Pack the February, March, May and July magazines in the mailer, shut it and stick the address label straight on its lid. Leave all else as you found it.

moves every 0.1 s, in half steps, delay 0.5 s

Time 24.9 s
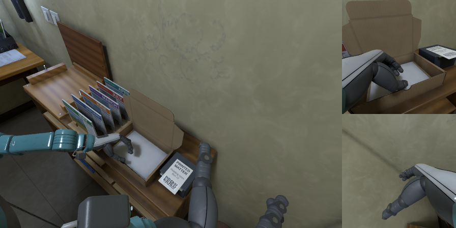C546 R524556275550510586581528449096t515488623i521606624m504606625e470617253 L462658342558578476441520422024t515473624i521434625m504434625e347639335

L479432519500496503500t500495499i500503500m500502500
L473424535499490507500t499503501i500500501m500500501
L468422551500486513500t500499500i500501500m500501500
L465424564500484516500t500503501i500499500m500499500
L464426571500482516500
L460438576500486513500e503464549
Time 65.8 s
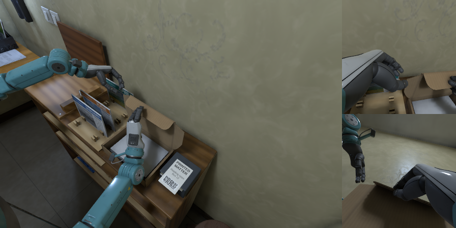C546 R473622367510503599503400503000t513541624i520554626m503559627e443633256 L448618397563571468454500411023t516473624i521434626m504435625e340608372

R495494459492500506500t500498500i499500500m500499499e507524438
R498484449491500511500t500497500i499504501m500500499e506524427
R511482449486500517500t501492500i500509499m501506498
R526480454481500523500t502488500i501508496m501510498
R536478457477500528500i502513496m501509498
R539476460476500529500i502506498m500505499
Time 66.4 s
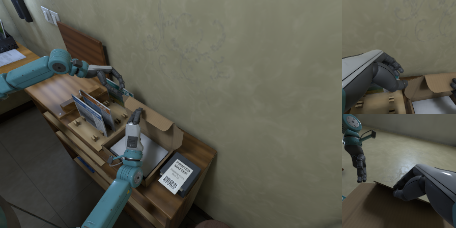C546 R472624365510506599504400505006t513540624i520557627m503563628e444635251 L449618397563571467454500411023t516473624i521434626m504435625e340608372

R541476461476498529500i501501501m500501500 L500500500
R541476461474498531500m500497500
R541476461474500531500m500495500
R539478462476500529500i500498500m500495500
R543482468476500529500
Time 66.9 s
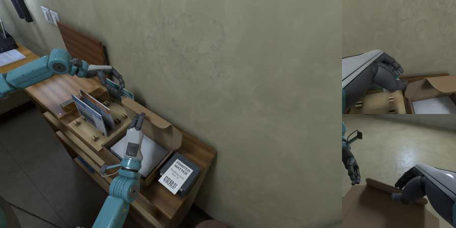C546 R478618351507524597523405522028t514528624i520570624m504573625e451638230 L449618397563571467454500411023t516473624i521434626m504435625e340608372

R547486474476500529500
R554490485476498529500
R559496495474498531500
R562500500473500529500
R563502503474500528500
